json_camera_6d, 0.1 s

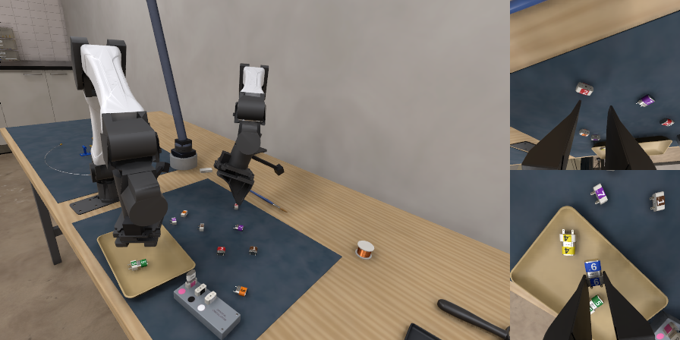R -226 135 609, -7 83 55, 99 2 10, 21. L -46 80 783, -40 89 21, 26 34 -91, 36. Camera 439, 8 -91 -41
{"right": {"position": [-0.226, 0.135, 0.609], "rotation": [-0.072, -0.551, 0.832, 0.995, 0.020, 0.099], "gripper": 0.021}, "left": {"position": [-0.046, 0.080, 0.783], "rotation": [0.877, 0.310, 0.368, 0.261, 0.336, -0.905], "gripper": 0.036}}

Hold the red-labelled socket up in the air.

{"right": {"position": [-0.226, 0.135, 0.609], "rotation": [-0.072, -0.552, 0.831, 0.995, 0.022, 0.100], "gripper": 0.011}, "left": {"position": [-0.048, 0.075, 0.789], "rotation": [0.916, 0.310, 0.254, 0.140, 0.346, -0.928], "gripper": 0.036}}
